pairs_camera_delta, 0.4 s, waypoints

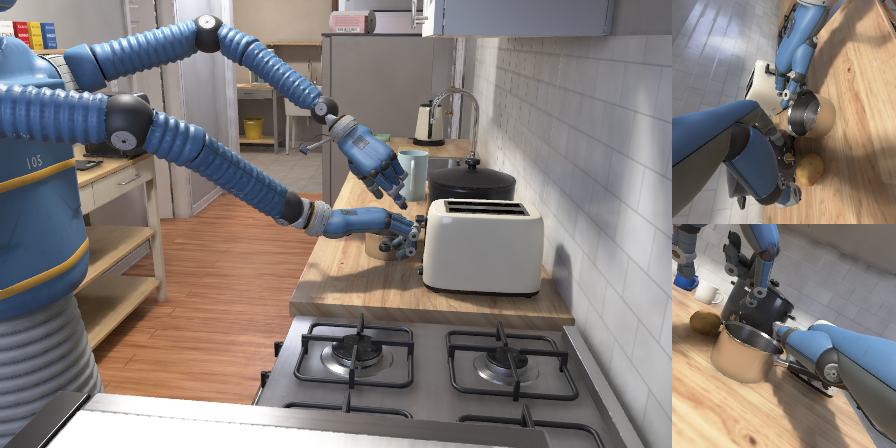R 139 99 1474, 50 79 36, 86 -50 -9, 0, tips 106 152 127, 40 114 160, 9 118 169, -23 110 161. L 155 -77 1659, 50 70 52, -49 -27 83, 63, tips 26 -14 198, 27 -136 200, 11 -70 120, -19 -65 107. Camera 563, 0 -95 -31

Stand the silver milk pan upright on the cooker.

R: position x=-3 y=+26 z=-12 rotation rx=+0.2 ry=+0.1 rz=-0.2 thumb thumb_x=+0 thumb_y=+0 thumb_z=+0 index index_x=+0 index_y=+1 index_z=-1 middle middle_x=+0 middle_y=+0 middle_z=+0 ring ring_x=+0 ring_y=+0 ring_z=+0 | L: position x=+0 y=+0 z=-1 rotation rx=+0.0 ry=+0.0 rz=+0.1 grip=+1 thumb thumb_x=+0 thumb_y=+0 thumb_z=+0 index index_x=+0 index_y=-1 index_z=+0 middle middle_x=+0 middle_y=-1 middle_z=+0 ring ring_x=+0 ring_y=-1 ring_z=+0
